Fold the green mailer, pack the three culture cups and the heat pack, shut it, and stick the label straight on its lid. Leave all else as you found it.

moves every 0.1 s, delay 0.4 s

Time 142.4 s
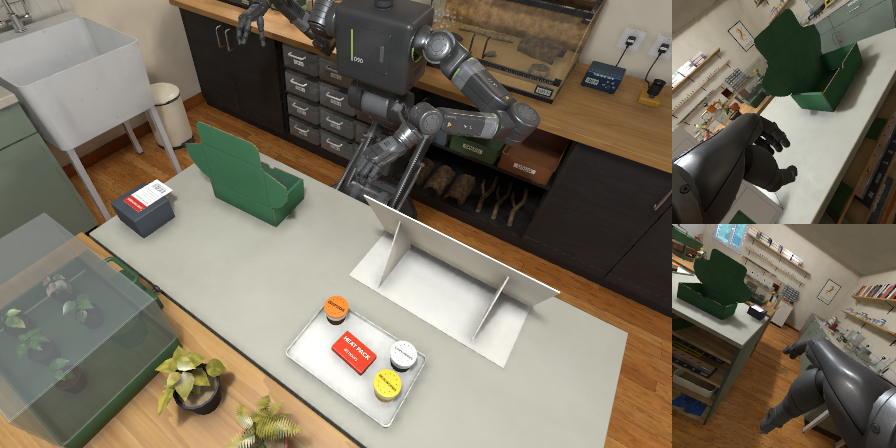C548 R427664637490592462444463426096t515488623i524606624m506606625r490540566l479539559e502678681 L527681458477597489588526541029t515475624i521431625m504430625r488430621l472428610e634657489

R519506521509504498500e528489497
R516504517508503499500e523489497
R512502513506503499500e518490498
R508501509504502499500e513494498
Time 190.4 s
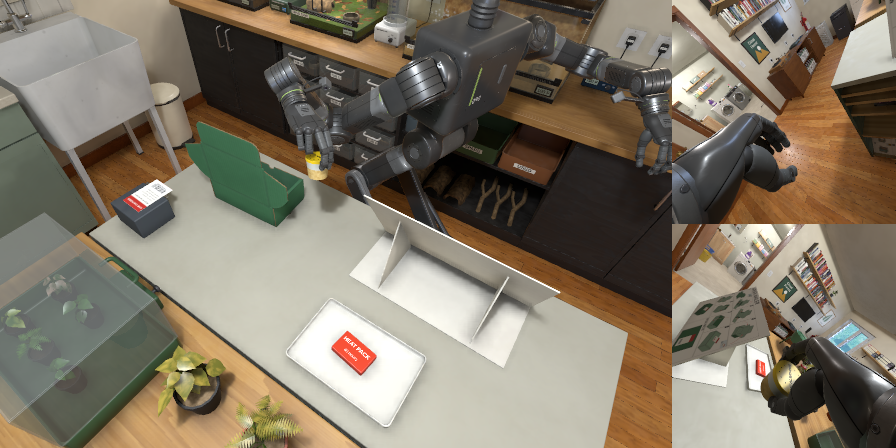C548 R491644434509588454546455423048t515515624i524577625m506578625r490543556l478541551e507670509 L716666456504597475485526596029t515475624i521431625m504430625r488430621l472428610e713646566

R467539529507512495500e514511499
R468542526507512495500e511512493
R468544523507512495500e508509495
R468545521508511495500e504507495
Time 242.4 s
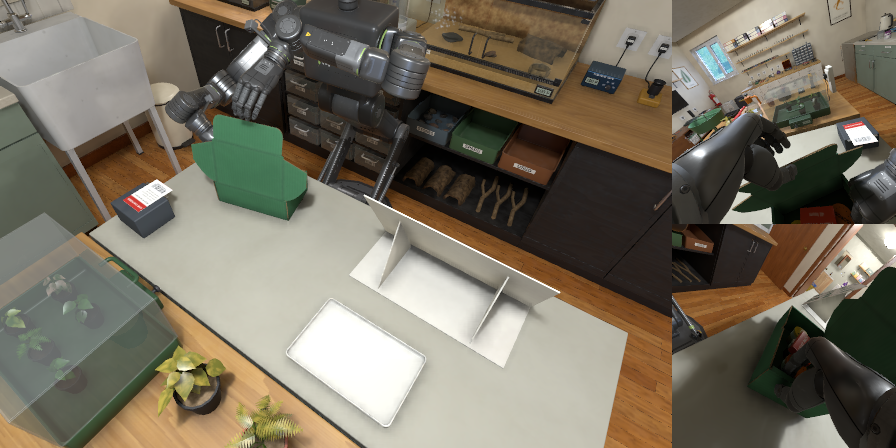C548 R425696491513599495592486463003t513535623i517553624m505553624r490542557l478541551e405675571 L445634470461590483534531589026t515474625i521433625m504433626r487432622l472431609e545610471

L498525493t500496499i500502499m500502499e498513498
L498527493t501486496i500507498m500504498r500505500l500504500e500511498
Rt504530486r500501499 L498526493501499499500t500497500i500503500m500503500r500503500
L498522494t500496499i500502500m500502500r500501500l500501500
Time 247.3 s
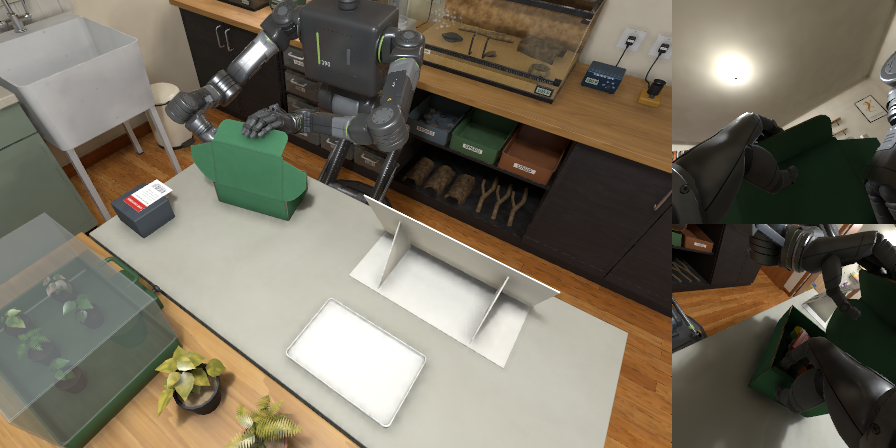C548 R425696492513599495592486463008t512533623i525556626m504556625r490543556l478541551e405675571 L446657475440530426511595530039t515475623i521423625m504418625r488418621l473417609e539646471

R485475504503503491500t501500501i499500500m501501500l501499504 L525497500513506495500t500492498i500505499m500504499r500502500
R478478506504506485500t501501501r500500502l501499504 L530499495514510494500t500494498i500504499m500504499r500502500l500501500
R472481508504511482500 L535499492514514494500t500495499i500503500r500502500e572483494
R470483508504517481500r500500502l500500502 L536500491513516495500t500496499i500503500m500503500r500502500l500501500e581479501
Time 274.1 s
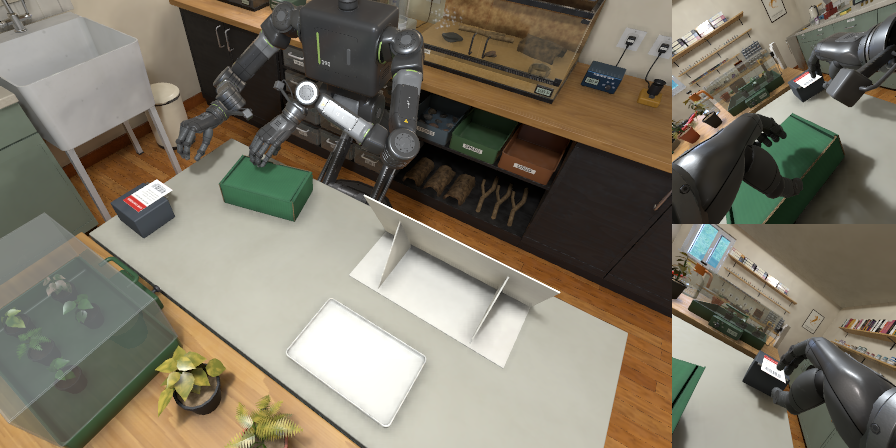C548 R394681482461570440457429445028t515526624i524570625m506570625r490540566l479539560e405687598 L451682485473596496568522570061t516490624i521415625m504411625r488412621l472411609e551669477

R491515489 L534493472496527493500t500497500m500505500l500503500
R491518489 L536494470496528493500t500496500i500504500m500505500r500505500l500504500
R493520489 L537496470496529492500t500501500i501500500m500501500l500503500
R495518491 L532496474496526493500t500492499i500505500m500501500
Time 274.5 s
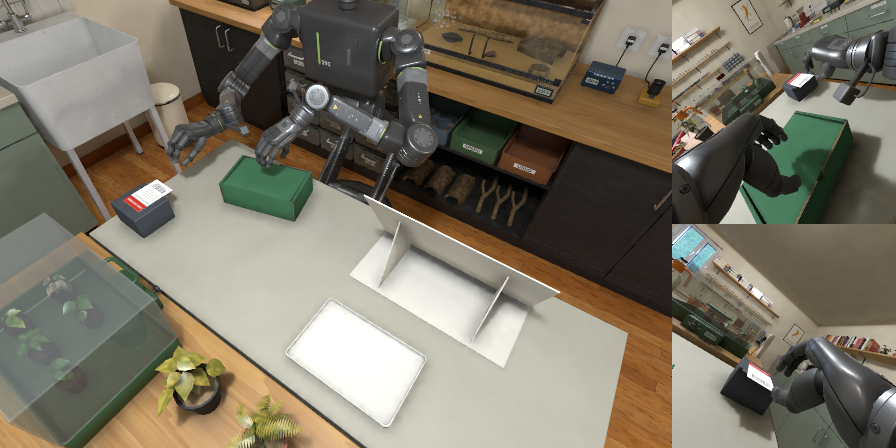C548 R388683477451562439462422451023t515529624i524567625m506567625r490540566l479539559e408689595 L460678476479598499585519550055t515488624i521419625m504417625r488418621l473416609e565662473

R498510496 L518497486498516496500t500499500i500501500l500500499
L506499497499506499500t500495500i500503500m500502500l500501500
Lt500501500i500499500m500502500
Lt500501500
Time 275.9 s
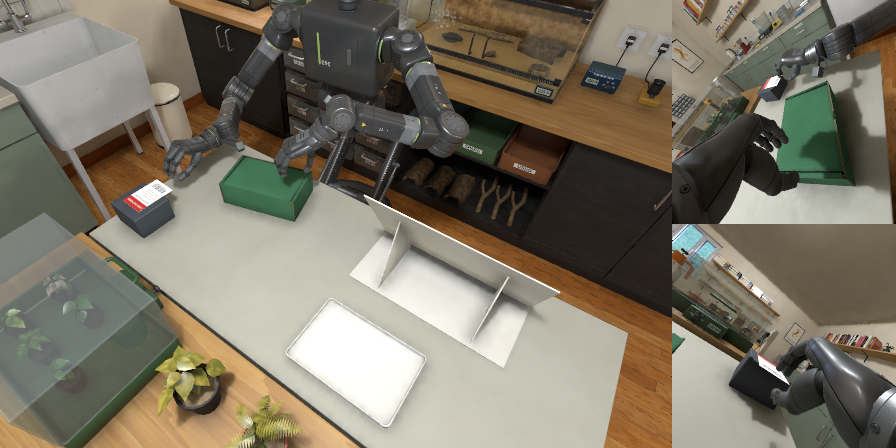C548 R385691472451562439462422451027t515526624i524568626m506568625r490540566l479539560e411692592 L476677464489599499599511509045t515483624i521423625m504423625r488423621l473421609e579653473

R482502476t500502500i500497500m500498500e500493477 Lt501492499i500504500m500502500r500505500
R486501481t500504499i500497499m500498499e500493482 Lt500496500i500504500m500504500l500503500
R490499488t501508498i499496499m500496499r500500498l500500498e500495487 Lt500496500i500505500r500505500l500504500
R495499493t500499500i500499500m501500500r499500500l501500500e501497491 Lt500498500i500505500m500504500
Rt500503500i500498500m500498500r500500499l500500499 Lt500497500m500504500
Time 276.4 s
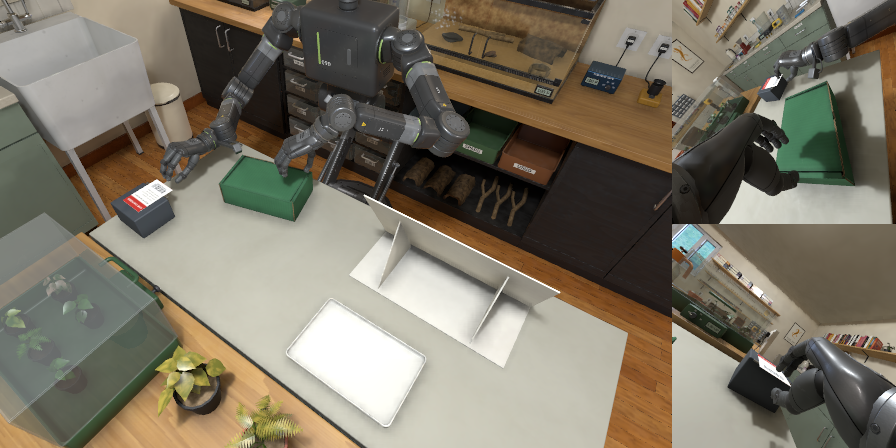C548 R381692467451562439462422451022t515528624i524566625m506566625r490540566l479539560e411691587 L476677464489599499599511509043t515482624i521424625m504423625r488425621l473424609e579653473

Rt499497502i500501501m500500501r500500501l500500501 Lt500501500i501500500m500501500
R500499501t500502500i500499500m500499500 Lt500496500i500502500m500501500
Rt501507498i499496499m500496499r500501498l500500498 L500499501t499500500i500501500m500502500
Rt500504500i500495500m500496500r500500501l501500500 Lt500497500i500502500m500501500
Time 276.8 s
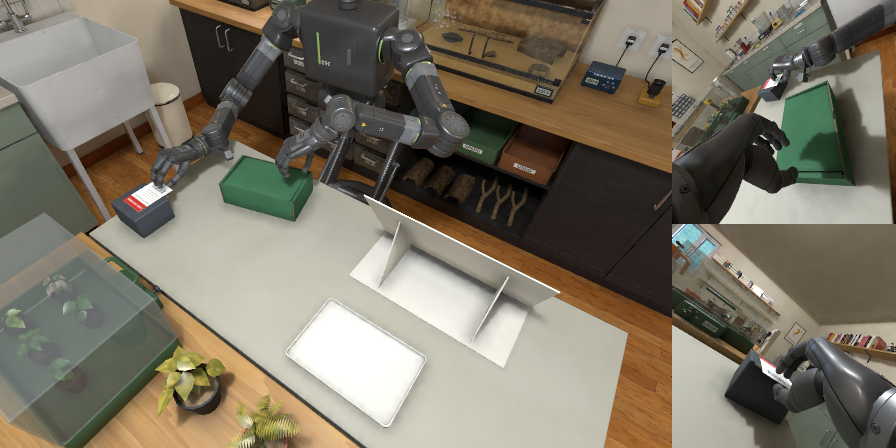C548 R377693463451562439462422451016t515532623i523563625m506564624r490540565l479539559e411689583 L476677464489599499599511509032t515477624i521430625m504428625r488431621l473428609e579653473

Rm500496501r500500501 Lt501491498i500505499m500503500
Ri501497501m500497501 Lt500499500i500501500m499500500
Rt500502500i500495500m500496500l500500501 Lt500502500i500498500m500501500
Rt500504500i500495500m500495500 Lt499505501
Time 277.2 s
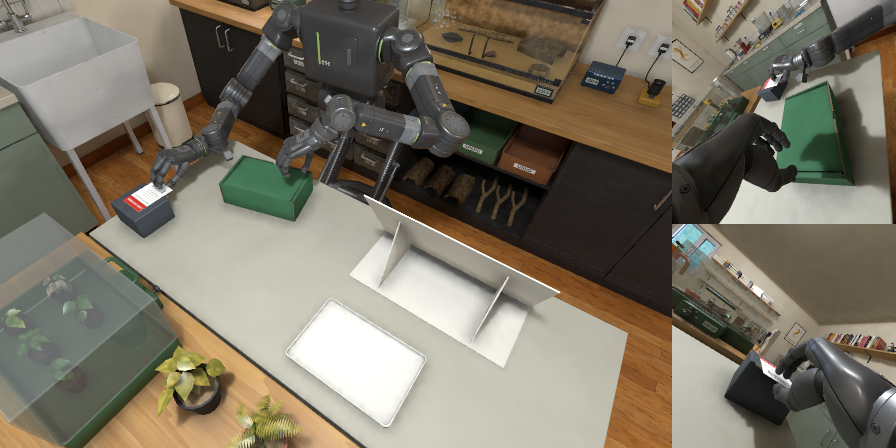C548 R377693462451562439462422451010t516535623i523560625m506561624r490541565l478539558e411689583 L476677464489599499599511509029t515475624i521432625m504430625r488431621l473429609e579653473

Ri500494500m500495500
Rt500501500i500498499m500499500
Rt501507498i499496498m500497498r500500499l500500499
Rt501514494i498493496m499494496r500500497l500500497
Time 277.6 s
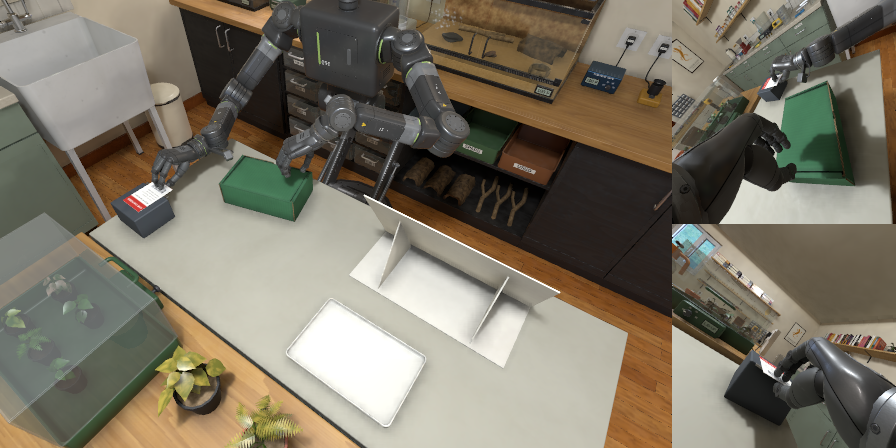C548 R377693462451562439462422451005t515536624i524556626m506557625r490540566l479539560e411689583 L476677464489599499599511509026t515473624i521433625m504431625r488431621l473429609e579653473

Rt502517493i498491496m499492495l501500497
Rr500500497
Rt501511496i498490496m499491495r500500497l501501497
Rr500500497
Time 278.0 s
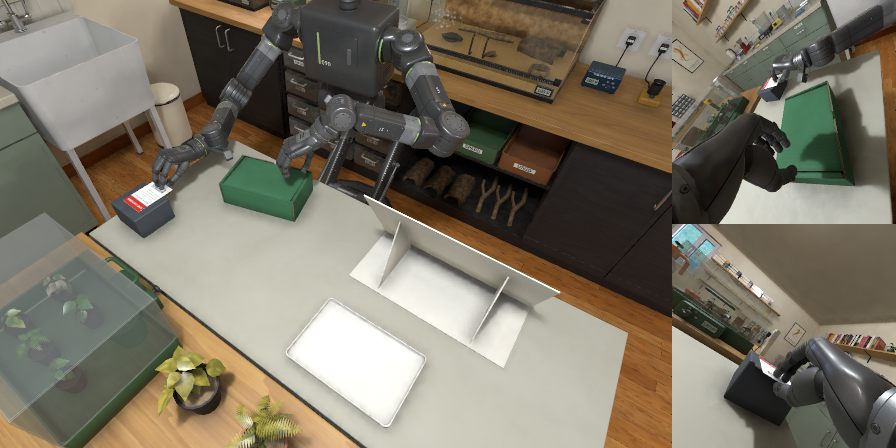C548 R377692462451562439462421451003t515537624i524554626m507556626r490540566l479539559e411689583 L476677464489599499599511509028t515475624i521431625m504432625r488431621l473429609e579653473

Rr500500497
Rm500492496r500500497l500500498
hold
Rr500501497l500500498 Lt500498500i500502500m500502500r500502500l500502500
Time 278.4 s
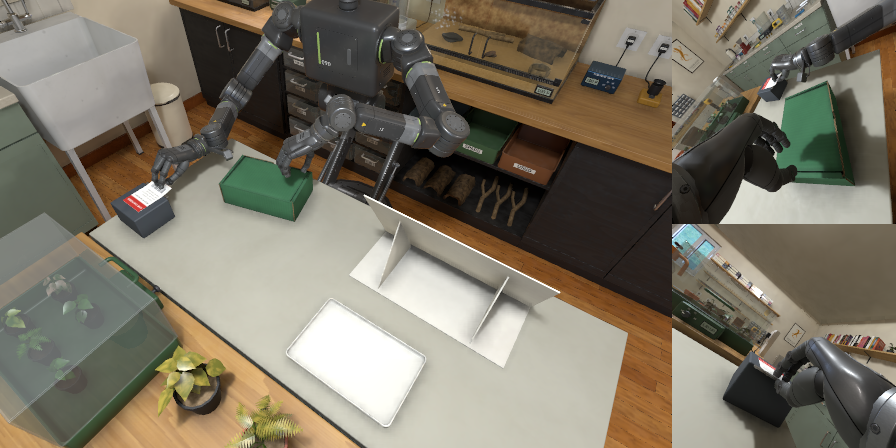C548 R377692462451561438462421451000t515541623i525554625m505555624r490540561l479540555e411689583 L476677464489599499599511509028t515475624i521431625m504432625r488431621l473429609e579653473

R502501503500500501500 Lt500497500i500501500m500501500l500503500
R503499504499500501500 Lt501492499i500504500m500501500r500504500l500505500
R505496507498500502500r499501499l500501499 Lt500497500i500504500m500504500
R507492509497500502500 Lt500498500i500501500m500501500r500504500l500504500
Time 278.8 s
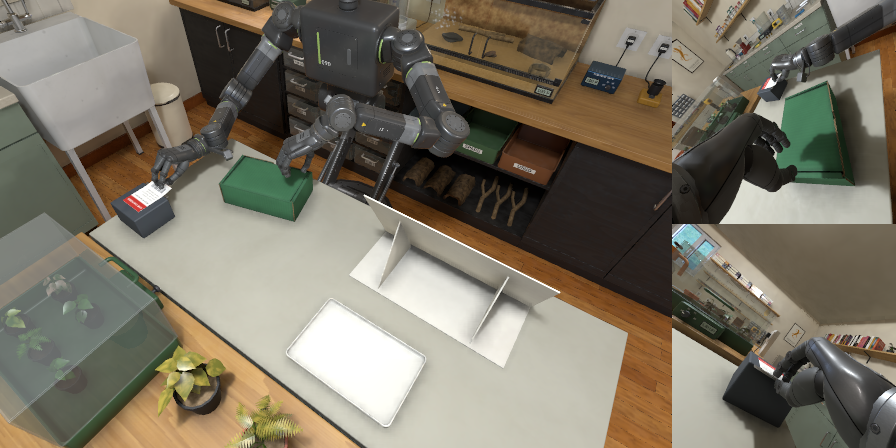C548 R377692462451561438462421452000t516541623i525554625m506555624r490540559l479540553e411689583 L476677464489599499599511509028t515475624i521431625m504432625r488431621l473429609e579653473

R509487512497500502500 Lt500494499i500503499m500503500r500504500l500504500
R509482512496500502500t501511496i497491497m500494498r500501499l500501499 Lt500498500i500504500m500503500l500505500
R508477511496500503500 Lt500498500m500504500r500504500
R509474511496500503500 Lt499499501m500504500r500504500l500505500
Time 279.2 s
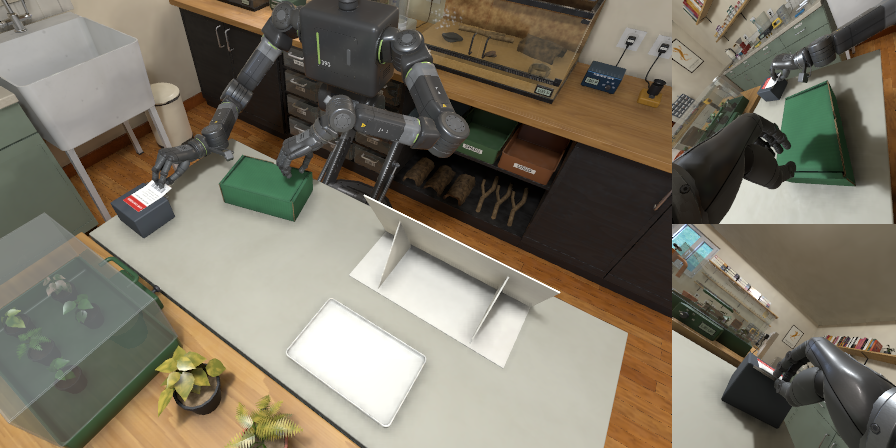C548 R378691464449559437464419454000t516541623i524553625m506553624r490542557l478541552e412690585 L475677463489599499599511509019t515470624i521436625m504435625r488436621l473434609e579653473

R509468513496500504500e493496509 Li500504500m500504500r500504500
R511466516495500504500e492496510 Lt500497500i500504500m500504500r500504500l500505500
R513467518495500504500 Lt500496500i500505500m500505500r500504500l500506500
R516472519495499503500 Lt500496500i500505500m500505500r500504500
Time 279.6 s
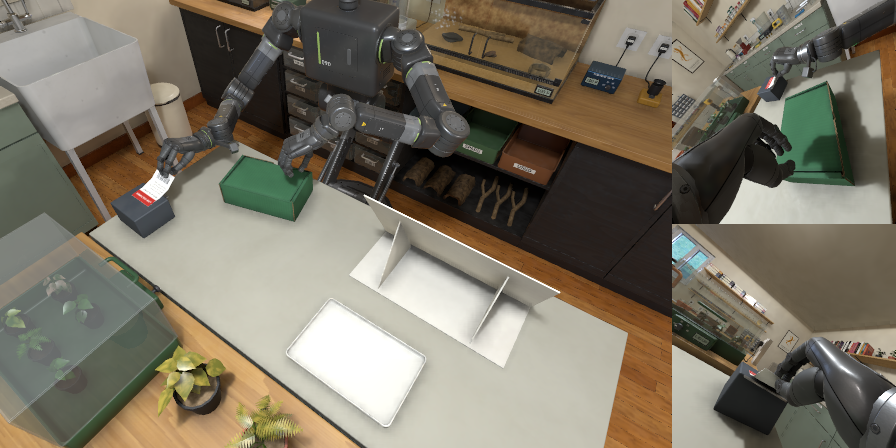C548 R381684468447554434467416457000t515541623i523551625m506552624r490542556l478542551e412691588 L476677464489599499599511509013t515467624i521439625m504438625r488440621l473439609e579653473

R524480521496495503500 Lt500496500i500505500m500505500r500505500
R533490522497490502500 L499499501t500496500i500505500m500505500
R544496522497485502500e495500530 L498499501t500496500
R551497521497481501500 L498499501t500498500m500501500
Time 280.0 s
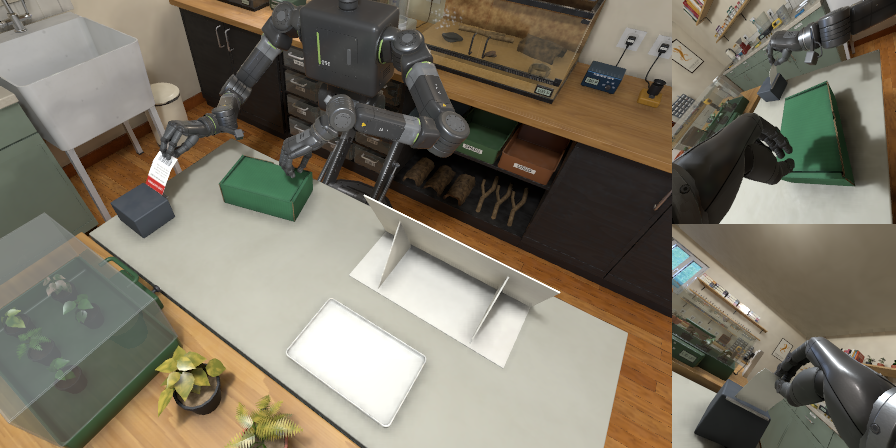C548 R386670474445547431472412463000t515541623i523551625m506552624r490542556l478542551e409690593 L476677464489599499599511509003t515463624i521444625m504444625r488446621l473446610e579653473

R555498517498482501500 L498500500t501492497i499505498m500502499
R556500511498485501500 L497500500t501486495i499509497m500504499
R557501504 L497500500m500504499
R557503499498496500500e524519486 L496500501t501496499i500504499m500501500
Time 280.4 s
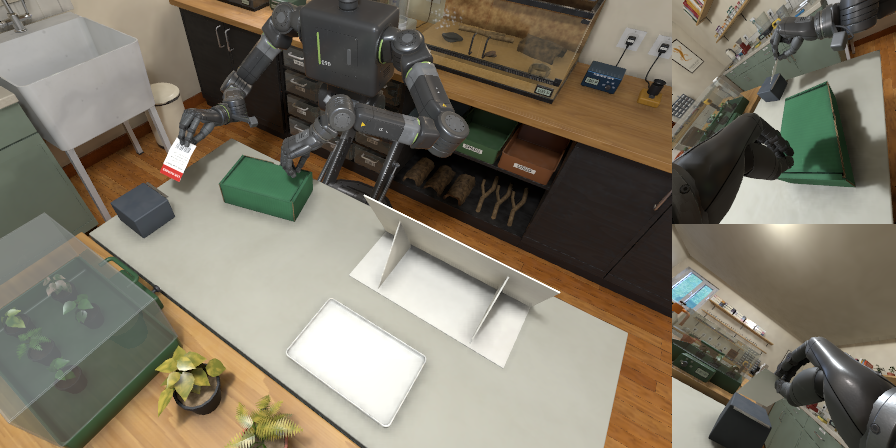C548 R403667482457542420481409463000t515541623i523551625m506552624r490542556l478542551e408690603 L475677464489599499599511509000t515460625i521448626m504449625r488449621l473447609e578653473

R557505495e530521480 L496500501t501498500
R557508494499500501500t501513495r500501500e534522479 L495500501t501498499i500503499
R553510494499500501500 L495500501i500502499
R546511495 L495500501
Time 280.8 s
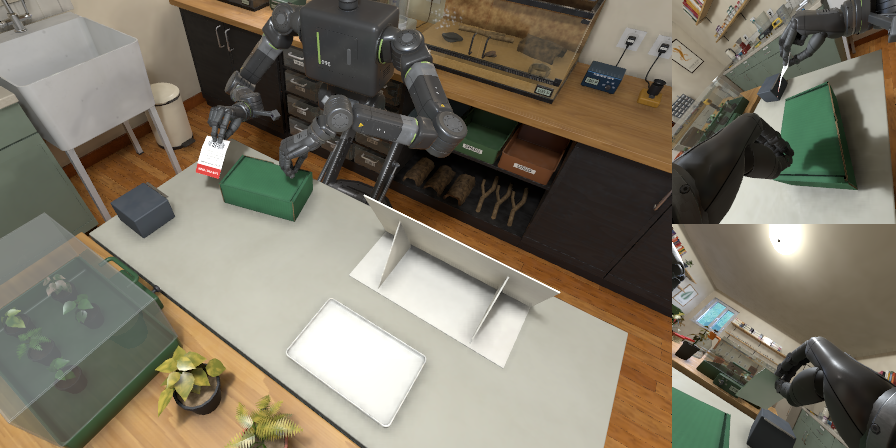C548 R422668484468540414486408462000t515541623i523551625m506552624r490542556l478542551e411693605 L474677463489599499599511509000t514457624i521449626m504450625r488449621l473447609e577653472

R532511497499500500500 L494500500t500496499i499503499
R520512500499500500500 L493500500
R509512503498499500500 L493501501
R504512505 L493500501
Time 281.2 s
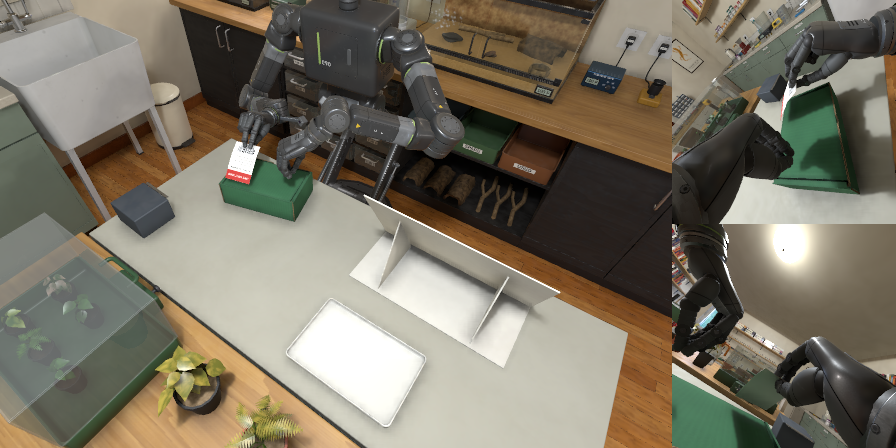C548 R445672481467539414487408464000t515541623i523551625m506552624r490543556l478542551e427703596 L472678463489599499599511509000t515458624i522448626m504450625r488449621l473447609e575654472

R501511505499500501500 L493500501i500503499
R501511504499500501500 L493500501
R500508502 L495500501
hold
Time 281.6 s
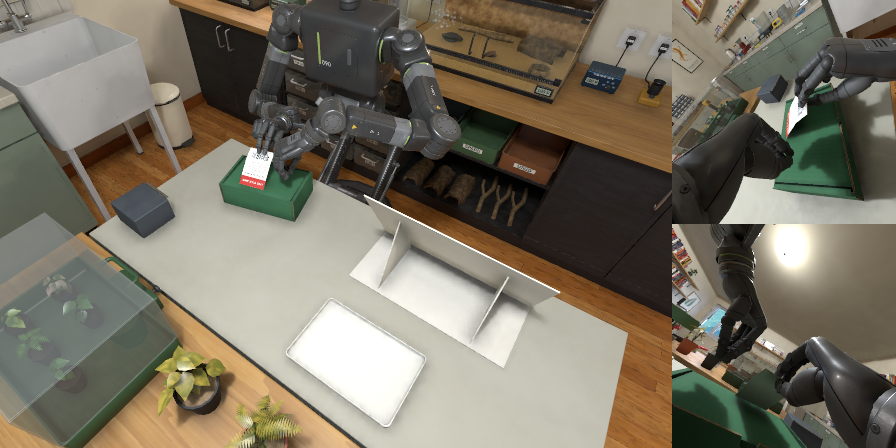C548 R451677481468537413488407465000t515541623i523551625m506552624r490543556l478542551e432706598 L469678463489599499599511509000t514458624i521449626m504450625r488449621l473447609e573654472

hold
R500499501
hold
hold
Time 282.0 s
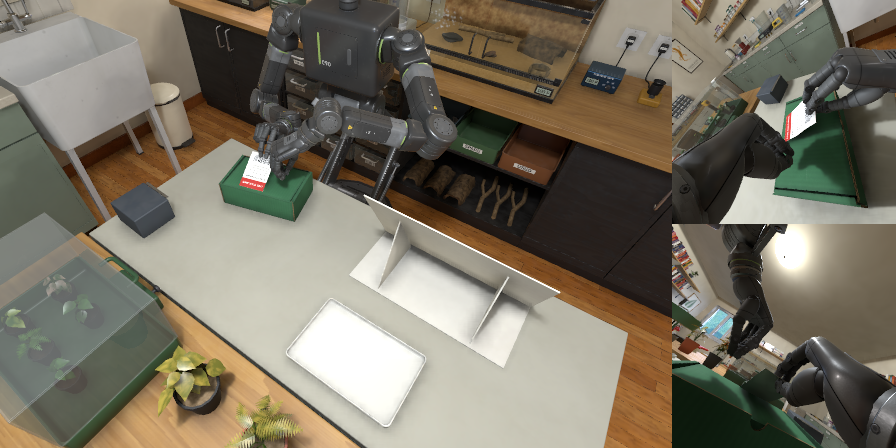C548 R451680482468536413488407466000t515541623i523551625m506552624r490543556l478542551e433707600 L467678463489599499599511509000t514458624i521449626m504450625r488449621l473447609e571655471

hold
R499499501
hold
hold
Lt501496499
hold
hold
Lt501497499
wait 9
Rt500513495
hold
hold
hold
hold
hold
hold
hold
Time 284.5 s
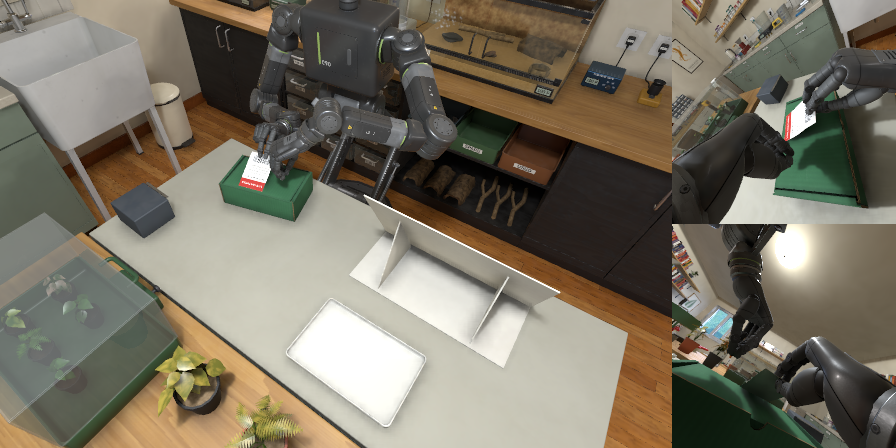C548 R451680482468536413488407466000t515541623i523551625m506552624r490543556l478542551e433707600 L467678463489599499599511509000t515458624i522449626m504450625r488449621l473447609e571655471

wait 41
Lt500497499
hold
hold
hold
hold
hold
Lt501496499
hold
hold
hold
hold
Lt500497499
hold
hold
hold
hold
hold
hold
hold
hold
hold
hold
Lt501496499
hold
hold
hold
Lt501497499
hold
hold
hold
hold
hold
hold
hold
hold
hold
Lt500497499
hold
R500500502 L499500501
R501503502 L497501500
R501505503e499500502 L495502499
R502507503e500500502 L494502499e496498499
R501507503e500500503 L494501499
R502507503e502501503 L494501499
R502506503e502501503 L494501499
R502507503e502501503 L494502499t501496499
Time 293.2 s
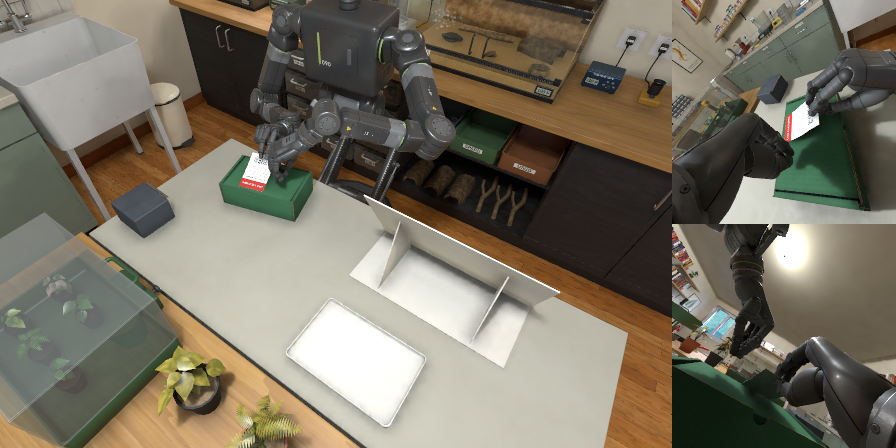C548 R451682483468536413488407466000t515541623i523551625m506552624r490543556l478542551e433707601 L466680462489599499599511509000t514458624i522449626m504450625r488449621l473447609e569655471

R501505502e502500502 L495501499
R501503502500501500500e501500501
Re501500500
hold
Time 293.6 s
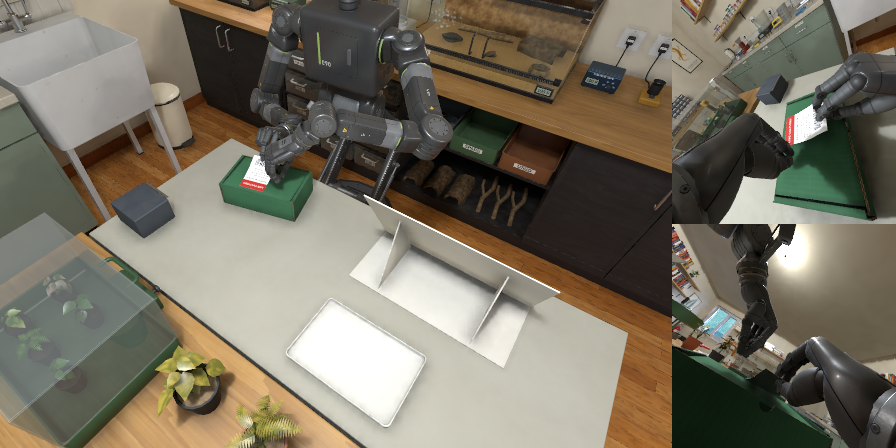C548 R452685483468536413488407466000t515541623i523551625m506552624r490543556l478542551e433707602 L463680462489599499599511509000t515458624i522449626m504450625r488449621l473447609e567654471

Lt501497499
hold
hold
hold
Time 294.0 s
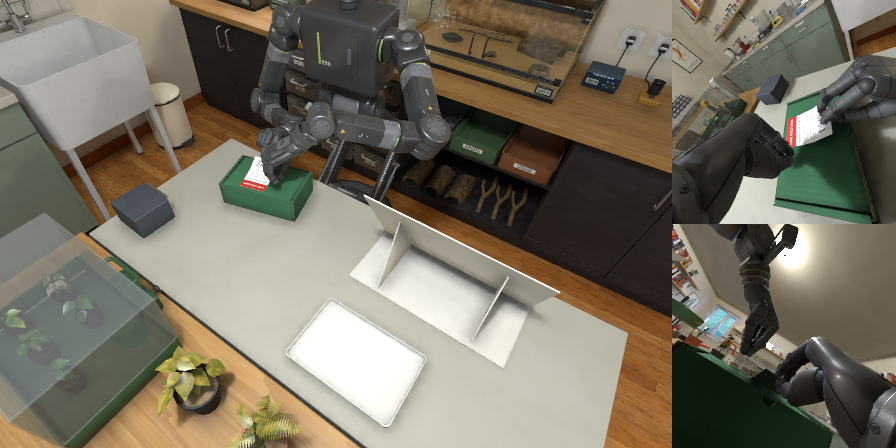C548 R452686484467536413488407466000t515541623i523551625m506552624r490543556l478542551e434707602 L463681461489599499599511509000t515458624i522449626m504450625r488449621l473447609e567655471

hold
hold
hold
hold
Ri499494498
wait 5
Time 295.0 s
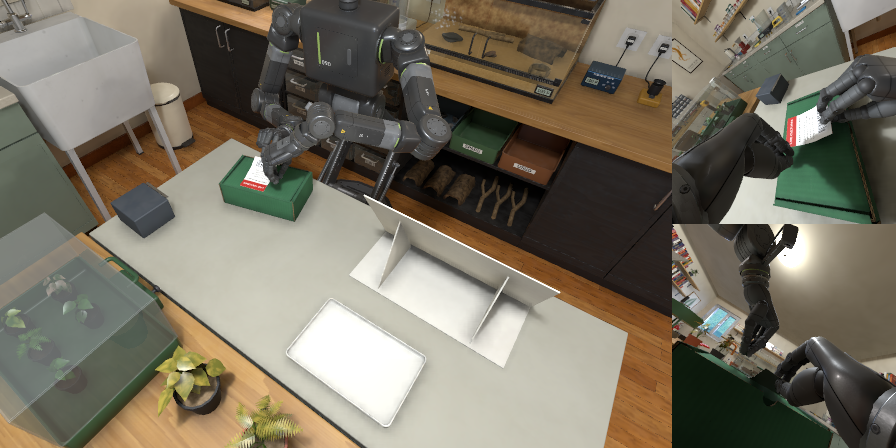C548 R452686484467536413488407466000t515541623i524551625m506552624r490543556l478542551e434707602 L463681461489599499599511509000t515458624i522449626m504450625r488449621l473447609e567655471

hold
Lt500497499
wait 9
Lt501496499
hold
hold
hold
hold
Lt501497499
hold
hold
hold
hold
hold
Ri498493497m499495498
hold
hold
hold
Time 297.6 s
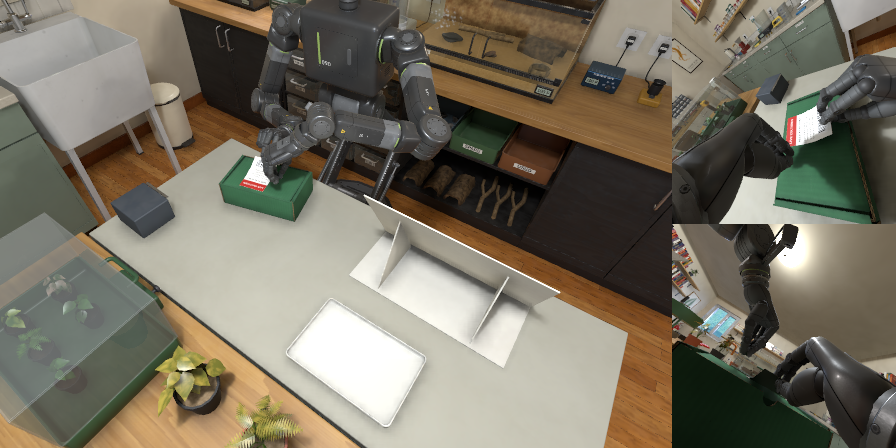C548 R452686484467536413488407466000t515541623i524551625m506552624r490543556l478542551e434707602 L463681461489599499599511509000t515458624i522449626m504450625r488449621l473447609e567655471

hold
hold
hold
hold
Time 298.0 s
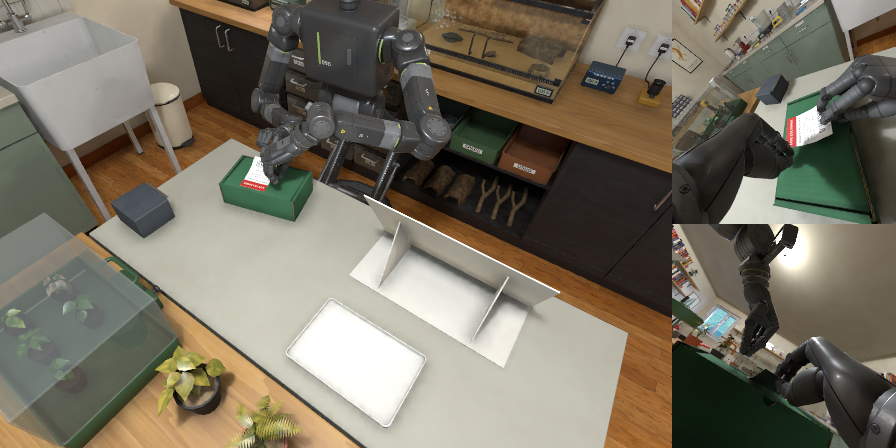C548 R452686484467536413488407466000t515541623i524551625m505553624r490543556l478542551e434707602 L463681461489599499599511509000t515458624i522449626m504450625r488449621l473447609e567655471

hold
hold
hold
hold
hold
hold
hold
hold
hold
hold
Lt500497499
hold
hold
hold
hold
hold
hold
hold
hold
hold
hold
hold
hold
Lt501496499
hold
hold
hold
hold
Lt501497499
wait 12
L488501502
L476502502
Rt501513496i498492497 L470504503
L472504502
L477505502
L481505502
L484507503
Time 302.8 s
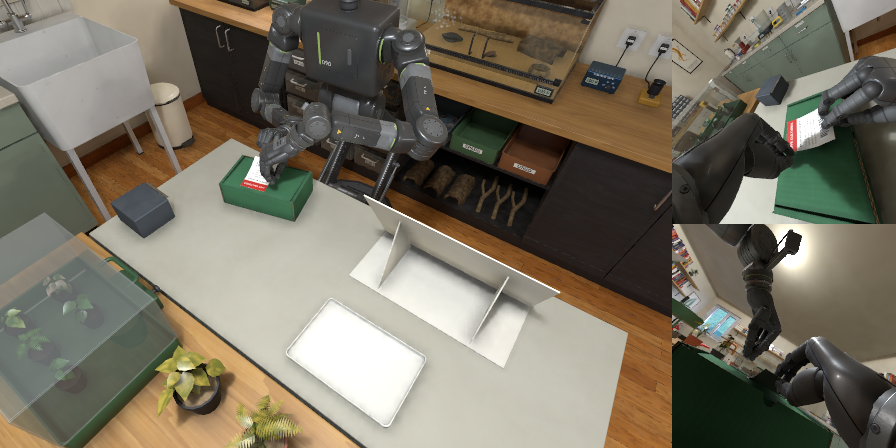C548 R452686484467536413488407466000t515541623i524551625m505553624r490543556l478542551e434707602 L457682462489599499599511509000t515458624i522449626m504450625r488449621l473447609e560655471

L485507503
L490508502
L495508502
L499508501
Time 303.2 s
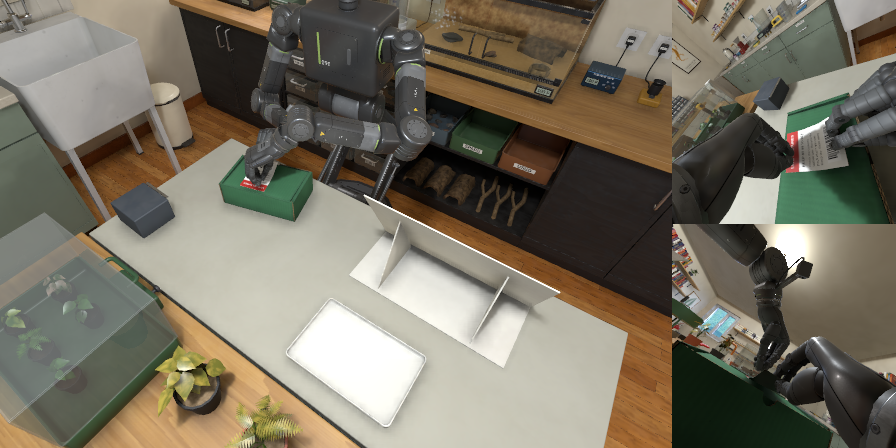C548 R452686484467536413488407466000t515541624i524551625m505553625r490543556l478542551e434707602 L449684462489599499599511509000t515458624i522449626m504450625r488449621l473447609e554656471

R500499500 L500508501
L500506501
L501506501t501495498i499504498m500501499
R500499499 L501506503t501490496i499507497m500503498
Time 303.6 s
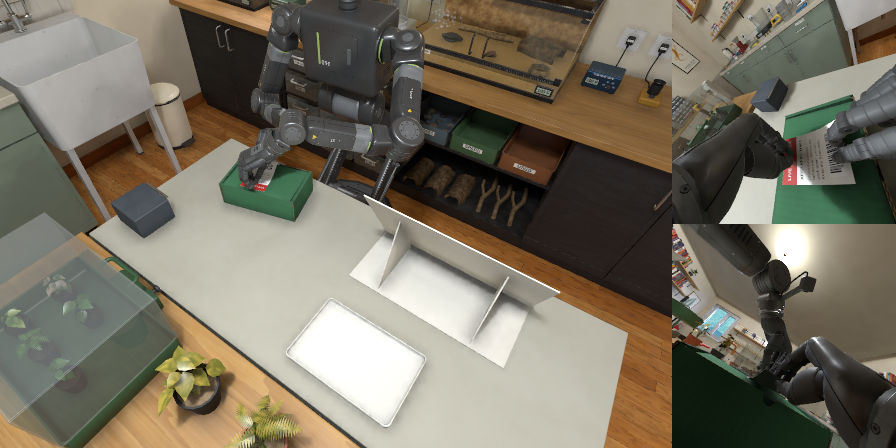C548 R452686484467536413488407466000t515541624i524551625m505553625r490543556l478542551e434707602 L445688463489599499599511509000t515458624i522449626m504450625r488449621l473447609e550658472

L502506505t502484493i499510496m500504498
L502506508i499509496
R499499499 L503505511i499509496
L504505513
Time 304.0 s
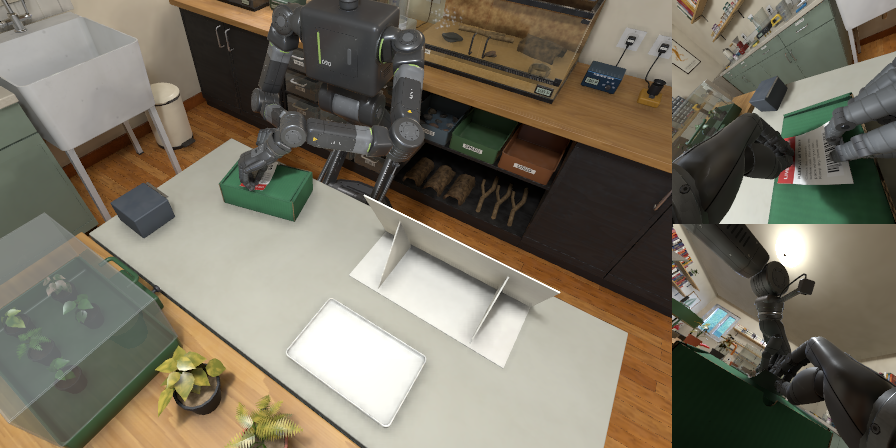C548 R452686484467536413488407466000t515541624i524551625m505553625r490543556l478542551e434707602 L445689463489599499599511509000t514457624i521449626m504450625r488449621l473447609e550658472

R499499499 L505504513t503486495i499510496
L505504510
Li498510496m501504498
hold
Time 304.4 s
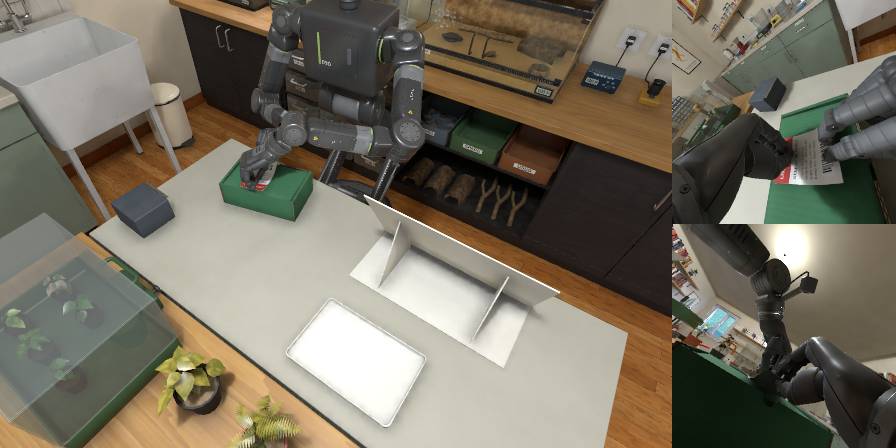C548 R452686483467536413488407466000t515541624i524551625m505552625r490543556l478542551e434707602 L445689466488599499599512509000t514455623i522449625m504450624r488449621l473447609e551659473

hold
L501504502
Rt501507497i498496498m500497498
Rt500501500i500500501m500501500
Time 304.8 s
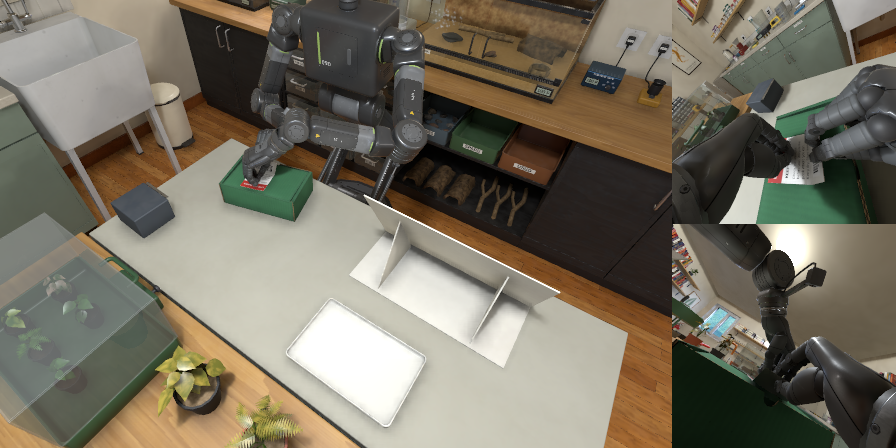C548 R452686483467537413488407466000t515540624i524551625m505552625r490543556l478542551e434707602 L446689468488599499599512509000t514454623i522448626m504450625r488449621l473447609e552660473

R501497501t500499500i500501500
Rt500499500i500502500m500502500
Rt500499499i501505500m500502500
hold
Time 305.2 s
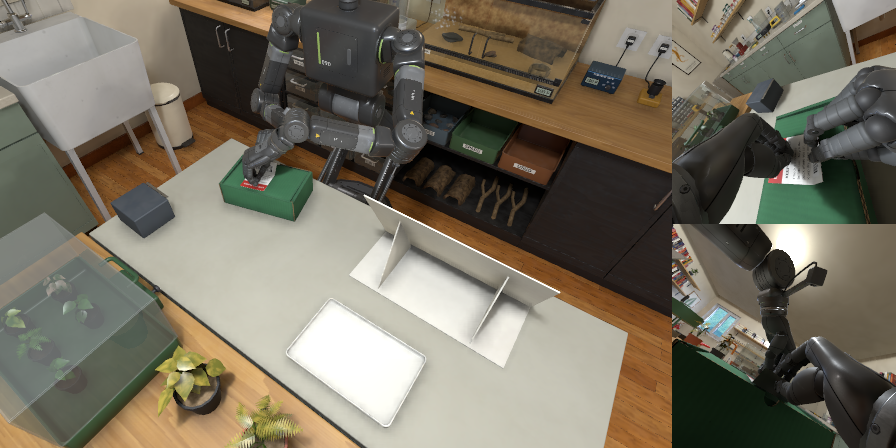C548 R452686483467536413488407466000t515540624i524551625m506552625r490543556l478542551e434707602 L446689468488599499599512509000t514454623i521448626m504450625r488449621l473447609e552660473

Ri502508501
R500499501i501506500
Rt501499500i501507500m500503500
hold
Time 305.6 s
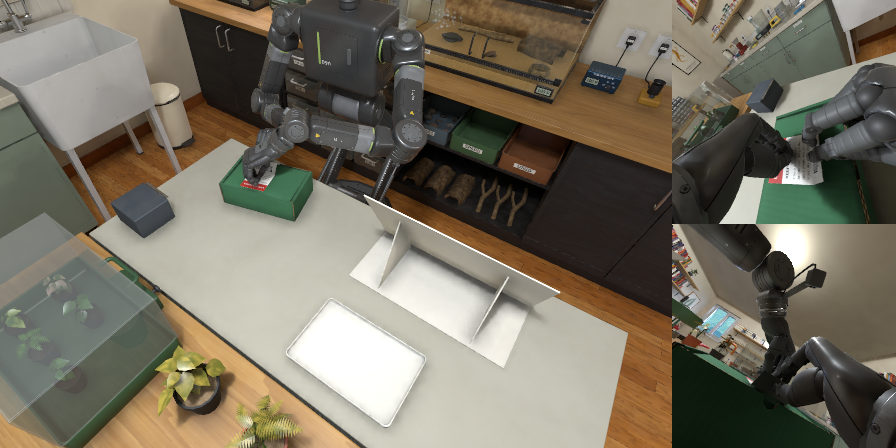C548 R452686483467536413488407466002t514536624i524552626m506555625r490543556l478542551e434707601 L446689468488599499599512509000t514454623i521448626m504450625r488449621l473447609e552660473

Rt501499500
R500499501t501499500i500500499
Rt501498500i499501499m500501500r500499502l500499501
R501499502t501498500m500502500r500500504l501498505
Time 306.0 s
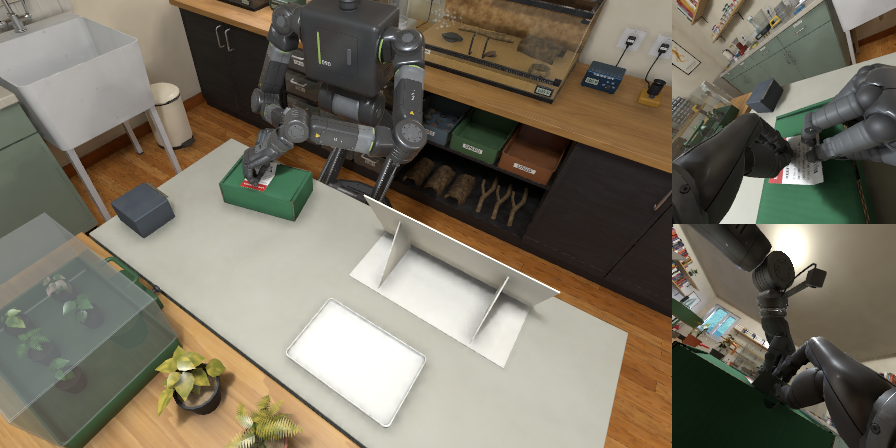C548 R452686483467536413488407466006t514535624i524556627m506557625r490543556l478542551e434707602 L446689468488599499599512509000t514454623i521448626m504450625r488449621l473447609e552660473

R501499504t501498500r500499505l500499504
R502499506t501498500m501501500r500499503l501498504
R503498508r500497504l500499505
R504498511t500502500
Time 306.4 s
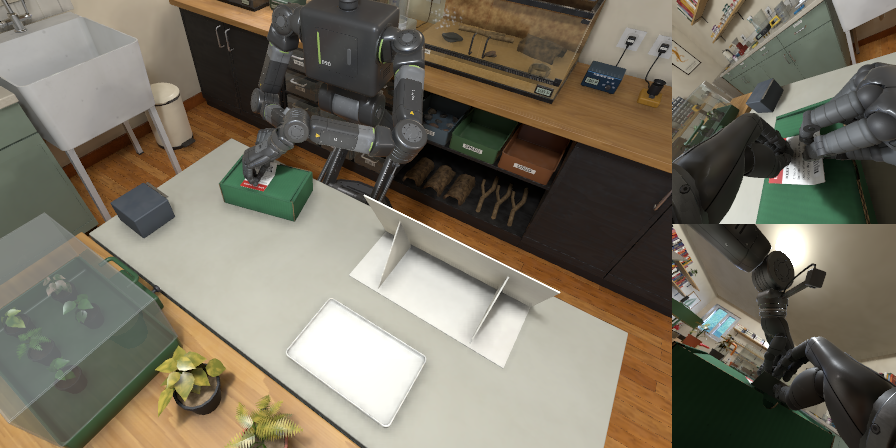C548 R452685483467536413488407466009t515534624i525558626m506558625r490543556l478542551e434707602 L446689468488599499599512509000t514454623i521448626m504450625r488449621l473447609e552660473

R505498513i500501500m500501500r500498503
R506498515t500503499r500500502
R506497517
R507497519r500501501
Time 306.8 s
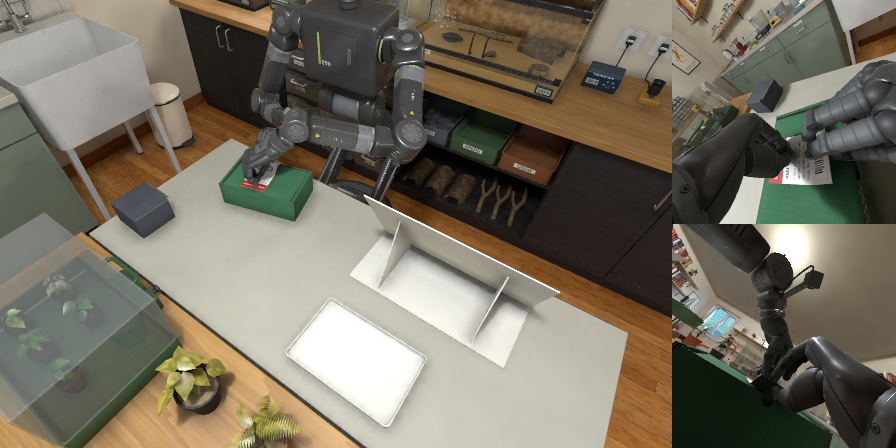C548 R452685484467536413488407466016t516529625i524560625m506560625r490540563l478539558e434707603 L446689468488599499599512509000t514454623i521448626m504450625r488449621l473447609e552660473

R506498516t499504498r500501501l501500500
R504498510t499505498
Rt499502500
Rt500500501
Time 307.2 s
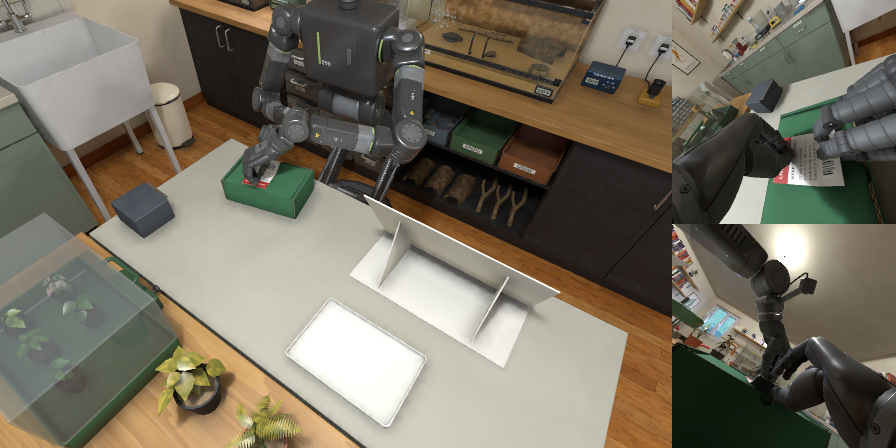C548 R454685489467536413488407466017t516528625i524561625m506561625r490540565l478539559e434707608 L446689469488599499599512509000t514454623i521448626m504450625r488449621l473447609e552660473

hold
hold
hold
hold
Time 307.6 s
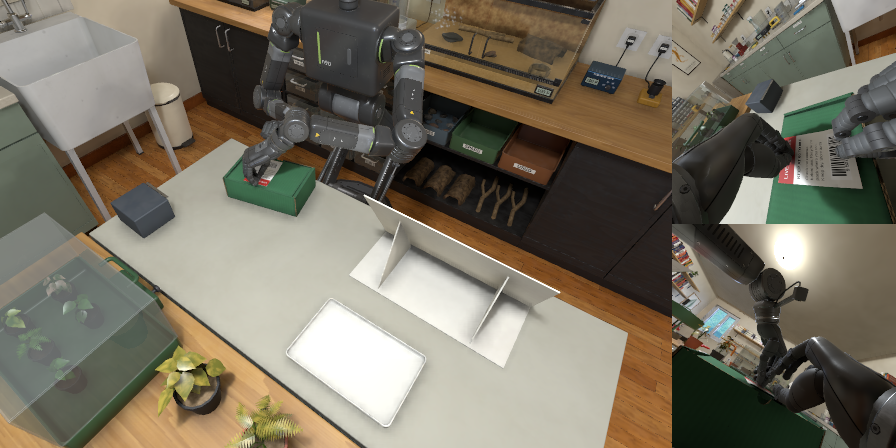C548 R455685493467536413488407466013t515532624i524561625m506561625r490540566l479539559e435707610 L446689469488599499599512509000t514454623i521448626m504450625r488449621l473447609e552660473

R500500499
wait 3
R496497508t500497500i500503500m500503500
R491494515 L502505500
R486491519501501499500t500495500i500505500m500505500 L507505501500501499500
R482491517502501499500t500498500i500502500m500502500e484491515 L511505502500502499500
R479490515502501499500t500495500i500505500m500505500e480489514 L515505505501502499500
R475489512503501499500t500498500i500502500m500502500 L516505508501502499500
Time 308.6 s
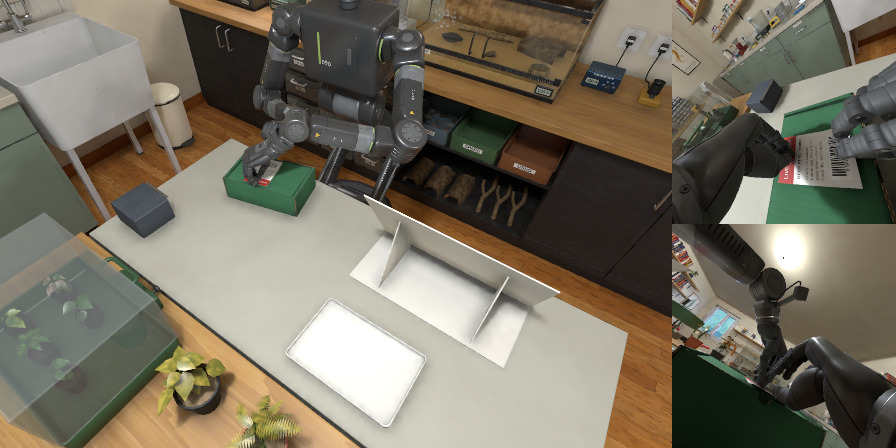C548 R455685494467536413488407466016t515531624i524562625m506562625r490540566l479539559e433707612 L446689469488599499599512509000t514454623i521448626m504450625r488449621l473447609e552660473

R470488510504502498500t500494500i500506500m500506500 L515505514
R465487508506503497500t500498500i500502500m500502500 L514506520
R460485506507505497500t500494500i500506500m500506500e472482503 L513506524e512502501
R457485504508506497500t500498500i500502500m500502500e470480500 L513506526
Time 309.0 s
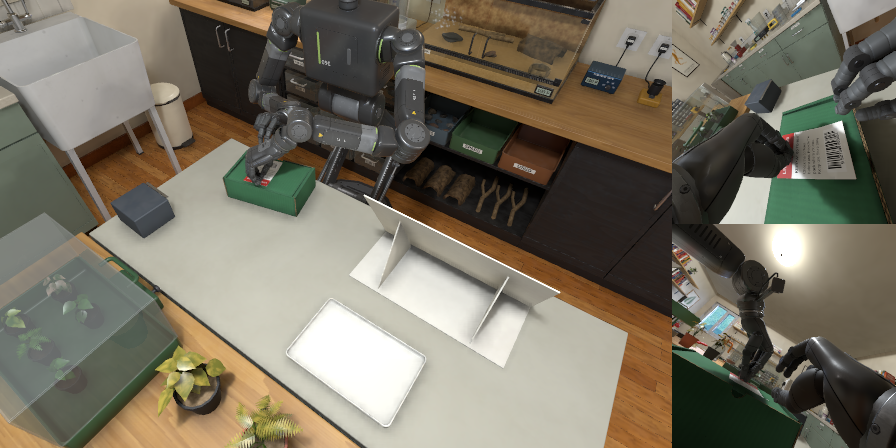C548 R447681501467538414486408464025t515527624i524567625m506567625r490540566l479539559e426703618 L450689470488599499599512507000t514454623i521448626m504450625r488449621l473447609e556660473

R457486503508507497500t500493500i500506500m500506500e472479499 L512506526
R458487503507507496500t500498500i500502500m500502500e474479499 L511506526
R459487503507507496500t500493500i500506500m500507500 L509506523
R458487502508507496500t501498500i500502500m500502500 L506506519
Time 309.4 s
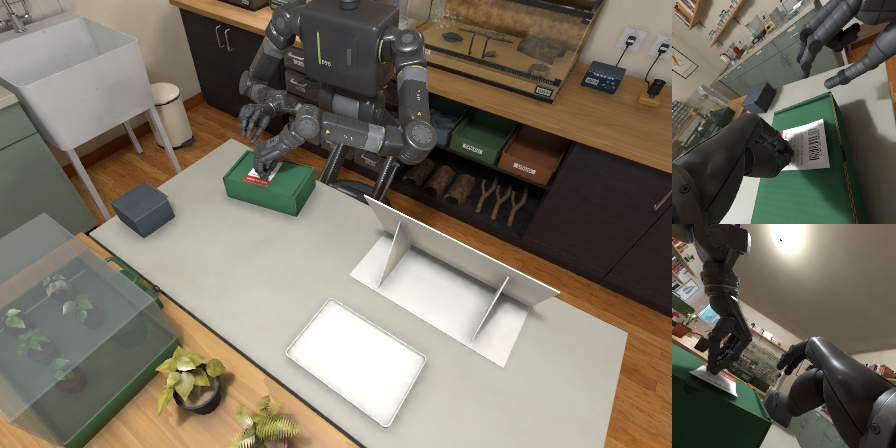C548 R433676504464547419481411458035t515522624i524572625m506572625r490540566l479539559e416696620 L455689477488599499599512506000t514454623i521448626m504450625r488449621l473447609e561661473

R457486502508507496500t501493500i500507500m500507500 L498505517
R459488501507507496500t500498500i500502500m500501500 L489505515
R464490501506506496500t500493500i500507500m500506500 L481505512
R470492500505505496500t500498500i500501500m500501500e485482498 L478505507
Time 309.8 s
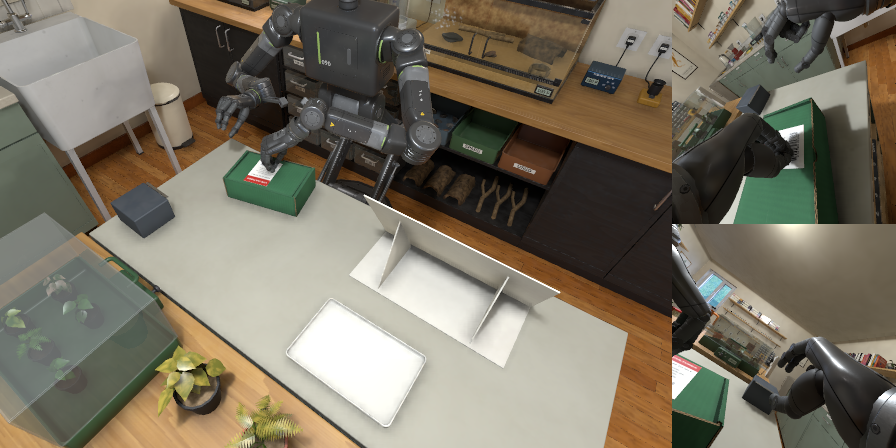C548 R416672505460556428473417451045t514517624i524577625m506577625r490540566l479539559e406688620 L458689485488599499599512506000t514454623i521448626m504450625r488449621l473447609e563662473

R481494500503503498500t500493500i500507500m500507500 L482505499t503491497i499510497m500503499r500504500l500504500
R490497500502502499500t500498500i500502500m500502500 L486504490t502497499i500507498m500501500
R497499500t500493500i500507500m500507500 L490504481
Rt500498500i500502500m500502500 L490504474
